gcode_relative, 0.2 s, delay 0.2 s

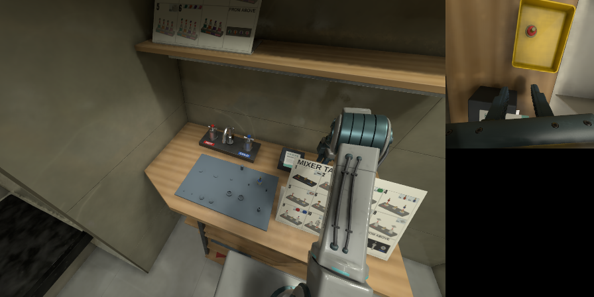R 679 -76 128, 0 0 -100, -98 -20 0, 36. Base. Head 20 45. Camera 0 178 774, 67 24 -70, 34 -94 0

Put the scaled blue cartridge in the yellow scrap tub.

G91 G1 X-2.9 Y46.1 Z0.3
